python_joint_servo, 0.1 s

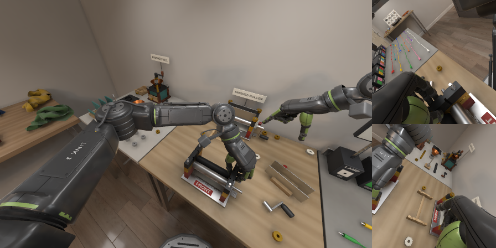R joints 102 75 -86 104 109 -69 -21, 454 -308 233, 1 0 -100, 64 77 0, 72, tips 15 -12 123, 15 106 124, 6 44 75, -10 40 69, -21 38 62. L joints 88 2 -91 85 119 -66 -55, 333 -147 121, -4 0 -100, 65 76 -2, 13, tips 15 -33 124, 21 -62 126, 4 -60 125, -13 -56 122, -28 -57 109. Torso joints 435. Base. Camera 107 3 551, 74 6 -67, 8 -100 0
right.servo_j([1.772, 1.305, -1.495, 1.816, 1.906, -1.207, -0.364])
right.gripper.move(0.072)
right.move_thumb(0.015, -0.012, 0.123)
right.move_index(0.015, 0.106, 0.124)
right.move_middle(0.006, 0.044, 0.075)
right.move_ring(-0.010, 0.040, 0.069)
right.move_little(-0.021, 0.038, 0.062)
left.servo_j([1.528, 0.042, -1.581, 1.478, 2.078, -1.147, -0.961])
left.gripper.move(0.013)
left.move_thumb(0.015, -0.033, 0.124)
left.move_index(0.021, -0.062, 0.126)
left.move_middle(0.004, -0.060, 0.125)
left.move_ring(-0.013, -0.056, 0.122)
left.move_little(-0.028, -0.057, 0.109)
torso.move(0.435)
base.move(0.000, 0.000, 0.000)

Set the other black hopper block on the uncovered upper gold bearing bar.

right.move_thumb(0.015, -0.013, 0.123)
right.move_middle(0.006, 0.044, 0.074)
right.move_ring(-0.009, 0.040, 0.068)
right.move_little(-0.021, 0.038, 0.060)
left.servo_j([1.529, 0.041, -1.581, 1.478, 2.079, -1.148, -0.961])
left.gripper.move(0.000)
left.move_thumb(0.015, -0.034, 0.124)
left.move_index(0.021, -0.061, 0.125)
